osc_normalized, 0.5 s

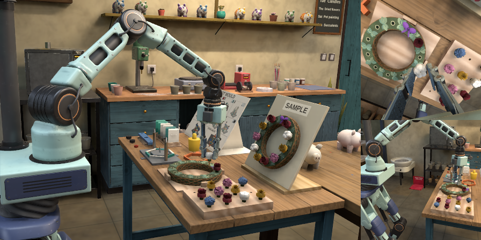R 590 112 133, -1 -1 -100, 63 -77 0, 33. Base. Camera -99 -1051 551, 43 88 -21, 90 -43 3

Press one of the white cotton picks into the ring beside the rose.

[0.052, 0.040, -0.006, -0.001, -0.003, -0.010, 0.59, 0.000, 0.000, 0.000]
